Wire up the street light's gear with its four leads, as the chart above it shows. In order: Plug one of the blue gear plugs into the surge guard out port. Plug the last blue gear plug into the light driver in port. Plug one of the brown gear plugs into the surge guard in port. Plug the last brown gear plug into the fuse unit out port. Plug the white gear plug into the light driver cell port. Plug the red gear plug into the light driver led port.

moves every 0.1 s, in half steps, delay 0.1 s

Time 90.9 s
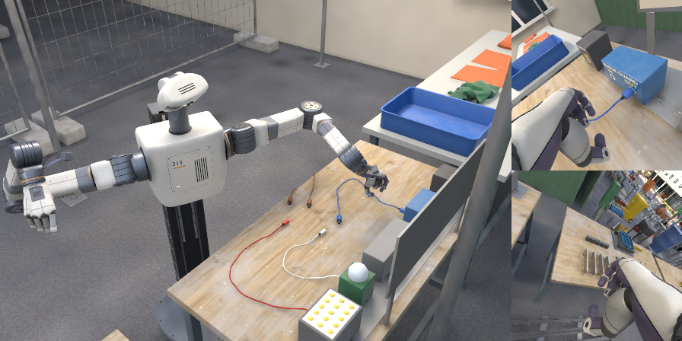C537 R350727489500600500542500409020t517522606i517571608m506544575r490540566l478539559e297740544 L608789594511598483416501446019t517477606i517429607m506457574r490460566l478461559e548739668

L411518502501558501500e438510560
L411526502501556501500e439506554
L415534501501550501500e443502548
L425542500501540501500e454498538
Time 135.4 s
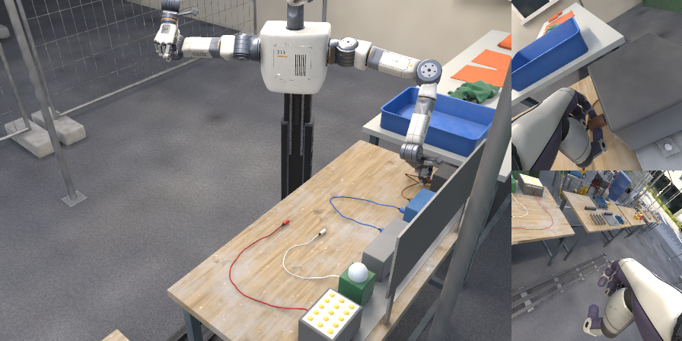C537 R411683687500600500479500402020t517522606i517571608m506544575r490540566l478539559e401696763 L671806634514598488437500422005t517467605i518440607m506455562r490458556l478458551e666700672

hold
hold
hold
L502500496500498500500
L505500493500496500500
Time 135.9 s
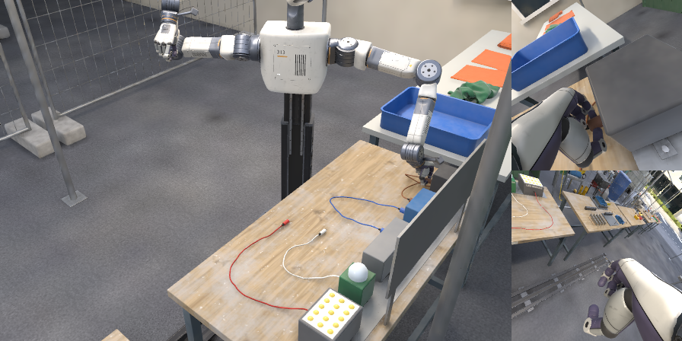C537 R411683688500600500479500402020t517522606i517571608m506544575r490540566l478539559e401696763 L672806633514598488437500422005t517467605i518440607m506455562r490458556l478458551e666701672

L508500491500494500500
L509500489499494499500
L509500486499494499500
L511502485499492499500
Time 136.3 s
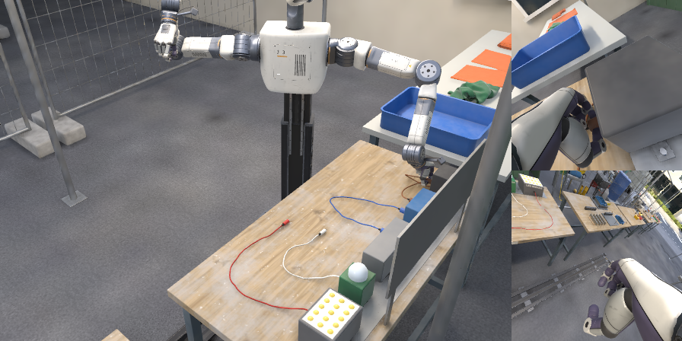C537 R411683688500600500479500402020t517522606i517571608m506544575r490540566l478539559e401696763 L672806633515598488440500420004t517467605i518440607m506455562r490458556l478458551e666701671

L509502486500492500500
L511500485499492499500
L512500481499492499500
L514502480499492499500
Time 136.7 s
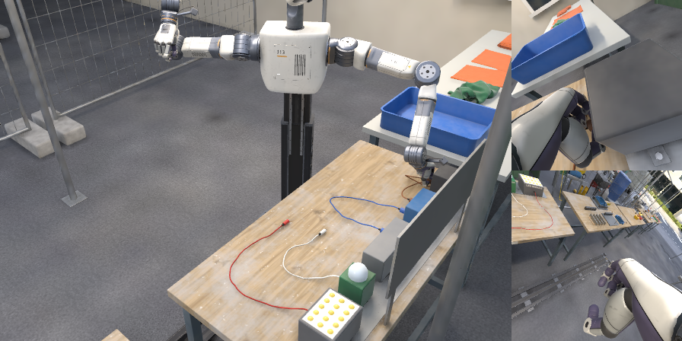C537 R411683688500600500479500402020t517522606i517571608m506544575r490540566l478539559e401696763 L673806632516598489444500417004t515466605i518439607m506455562r490458556l478458551e665702670

L517502477500494500500
L518502476499494501500
L518502476
L520500474499496499500
